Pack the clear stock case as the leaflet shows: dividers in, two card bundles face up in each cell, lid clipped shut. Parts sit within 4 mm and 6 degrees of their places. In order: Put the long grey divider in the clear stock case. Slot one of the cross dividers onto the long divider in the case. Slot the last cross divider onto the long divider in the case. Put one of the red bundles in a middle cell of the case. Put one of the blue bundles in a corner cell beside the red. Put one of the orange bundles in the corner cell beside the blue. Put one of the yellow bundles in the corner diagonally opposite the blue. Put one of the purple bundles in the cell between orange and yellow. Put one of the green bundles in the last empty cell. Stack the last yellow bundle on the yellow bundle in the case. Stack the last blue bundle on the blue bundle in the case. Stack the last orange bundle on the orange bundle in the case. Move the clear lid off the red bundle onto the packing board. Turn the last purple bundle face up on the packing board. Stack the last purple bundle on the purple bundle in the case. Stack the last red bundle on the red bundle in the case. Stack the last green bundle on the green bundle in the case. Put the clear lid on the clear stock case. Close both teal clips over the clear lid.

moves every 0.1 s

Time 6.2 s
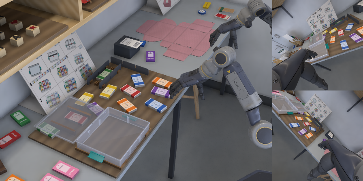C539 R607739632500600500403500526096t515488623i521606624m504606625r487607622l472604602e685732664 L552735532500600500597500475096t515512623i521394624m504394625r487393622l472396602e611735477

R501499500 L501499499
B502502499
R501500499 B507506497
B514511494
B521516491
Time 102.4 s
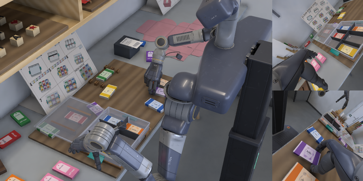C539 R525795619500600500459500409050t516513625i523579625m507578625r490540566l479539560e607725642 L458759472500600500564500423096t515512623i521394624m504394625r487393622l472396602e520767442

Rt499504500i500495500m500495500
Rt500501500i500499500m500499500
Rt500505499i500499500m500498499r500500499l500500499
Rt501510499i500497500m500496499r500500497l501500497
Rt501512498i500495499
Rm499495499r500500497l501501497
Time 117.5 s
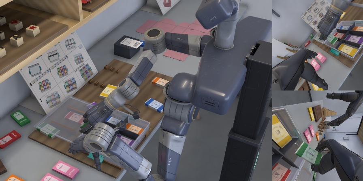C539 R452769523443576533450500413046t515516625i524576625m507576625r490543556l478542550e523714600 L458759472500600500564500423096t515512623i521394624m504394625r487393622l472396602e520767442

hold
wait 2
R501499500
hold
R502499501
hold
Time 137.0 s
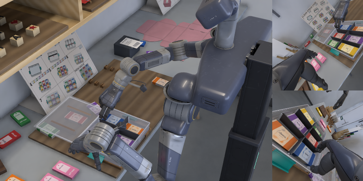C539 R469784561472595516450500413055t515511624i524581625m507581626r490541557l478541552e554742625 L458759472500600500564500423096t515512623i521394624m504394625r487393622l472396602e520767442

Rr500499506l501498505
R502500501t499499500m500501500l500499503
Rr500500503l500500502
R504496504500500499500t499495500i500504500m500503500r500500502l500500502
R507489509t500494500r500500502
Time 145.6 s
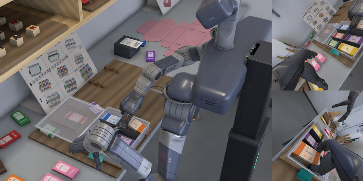C539 R492783548473595516450500414046t514515624i524576625m506576626r490543556l478542551e562750624 L458759472500600500564500423096t515512623i521394624m504394625r487393622l472396602e520767442

R502503500
hold
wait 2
R502500500t500506500i500497500m500497500
R502501500t501500500i500499500m500499500
Rt500498500i500502500m500501500
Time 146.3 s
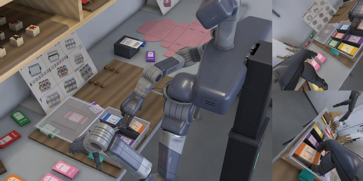C539 R493784548473595516450500414047t514514624i524576626m506576626r490543556l478542551e563750624 L458759472500600500564500423096t515512623i521394624m504394625r487393622l472396602e520767442

Rt500498500i500503500m500503500
Rt500497500i500504500m500504500
Rt500496500i500506500m500507500r500499502l500499501
Rt500498500m500505500r500497503l501498505
Rr500499505l500499503
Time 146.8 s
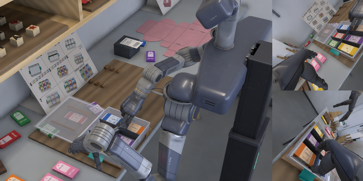C539 R493784548473595516450500414056t514512624i524582625m507583626r490542557l478541553e563750624 L458759472500600500564500423096t515512623i521394624m504394625r487393622l472396602e520767442

R501500501t501498500r500499503l501498504
Rr500501505l501498503
Rr500499505 Lr500502500
Rt501497501r500499505l500500502 Li501500500m501500500r500520501l501508504
Li502500500r501552487l503537506
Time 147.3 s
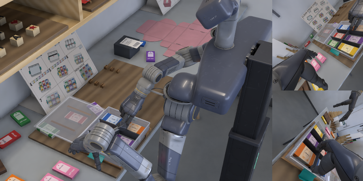C539 R493784548473595516450500414056t515512624i524582625m507583626r490540565l479538558e563750624 L458759472500600500564500423096t515512623i521394624m504394625r487398622l472397603e520767442

Ri500502500l500500501 Lm502500500r502563458l507561486
R501500501t501496500l501500501 Li502500500r502543447l506555457
Rl501500501 Lr502515460l504527453
Lr501501486l501504471
Rt500495500 Lr500500498l500499493
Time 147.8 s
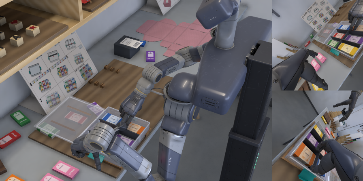C539 R493784548473595516450500414056t515512625i524583625m507583626r490540566l479539559e563750624 L458759472500600500564500423096t515512623i524395624m506394625r490460569l478461562e520767442

R501499501t500491499i500506499m500504499 L500500502t500496501i500507501m500504500r500500497l501500497
R498492503499503500500t500490499i500507499 L494503509500498500500t500488501i500515501m500512500l500500498
R495485507498506500500t500489499i500508500 L487507518500496500500t500489501i500514501m500512500
R490487512497511500500i500502500 L478512527500494500500t500487500i500510500m500512500
R485491516497516500500t500501500i500498500 L471515534500492501500t500495500m500505500
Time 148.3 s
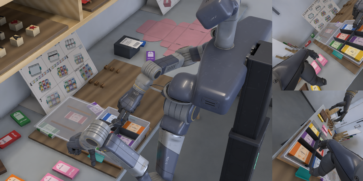C539 R490780551475595516442498419072t515502624i524590625m507587625r490540566l479539559e562750624 L452763479500600500568500427077t515500624i524410626m506407625r490460566l479461560e517767445

R482496517496518500500t500504500i500497500 L468517537500491501500t500494500m500505500
R482499518496519500500t500505501e500503496 L468517538500491501500t500496500m500502500e484499511
R483500518496519500500 L468517538501491501500t500492500i500503500m500503500r500499498l500499499e482497510
R483500518496518500500 L468517538501491501500t500498500i500501500m500501500r500500499l501500500e480497512
R483501518496518499500 L468517538500491502500t500501500m500502500e479496514
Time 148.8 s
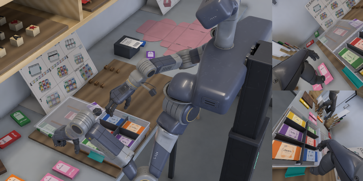C539 R480779561481597516417494444066t515506625i524587625m507587625r490540566l479539559e562752622 L434773500501600501579500439064t515491624i524414626m506412625r490460565l479461559e507766451

R482501518497518500500 L468516538500491502500i500499500r500500501l500500501
R482501518497518500500 L468517537501491501500
R483500518496519500500 L468517537501491501500
R483500518496519500500 L468516537500491502500
R483501518496518500500 L469515535500491502500
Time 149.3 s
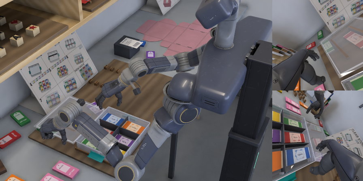C539 R470780571489598515403492478066t515506625i524587625m507587625r490540566l479539559e559754618 L416782520500600501588501453066t515494624i524413626m506413625r490460566l478461560e494762461

R482501518496518500500 L476512528501493502500
R482500518496518500500e487495495 L484507519501495502500e487491512
R483500518497518500500 L492503509
R483500518497518500500
R483500518496518500500
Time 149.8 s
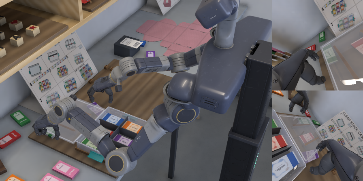C539 R459781581494599510401493513066t515506625i524587625m507587625r490540566l479539559e552752614 L408787530498600501592502460066t515494624i524413626m506413625r490460566l478461560e488758467

R483500519496519500500
R483501519496519499500
R482502519497518500500
R483504518497518500500
R484506517497517500500e485490493
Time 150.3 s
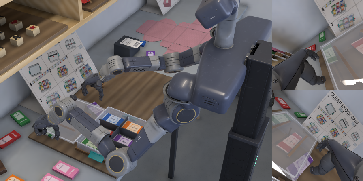C539 R449782591498600504412496547066t515506625i524587625m507587625r490540566l479539559e544749610 L407787529498600501592503460066t515494624i524413626m506413625r490460566l478461560e488759467

R488510513497513500500
R493512509498508500500
R498508504499504501500
hold
hold
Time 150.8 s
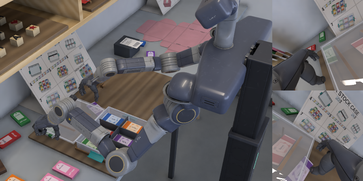C539 R445787595498600501419498559066t515506625i524587625m507587625r490540566l479539559e541748608 L407787529498600501592503460066t515494624i524413626m506413625r490460566l478461560e488759467

hold
hold
R500506500 L502505502
R499512499 L502511504
R498511496 L504511506
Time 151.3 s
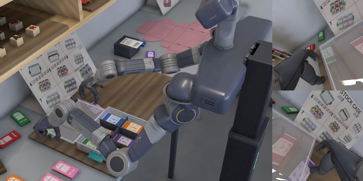C539 R445790595498600501419498559066t515506625i524587625m507587625r490540566l479539559e541748607 L408790530498600501592502460066t515494624i524413626m506413625r490460566l478461560e489760468

R498507494 L505507507
R498503493500500500500 L505503507500500500500
R498500494 L505501506
R499499496 L504499504
L503499503
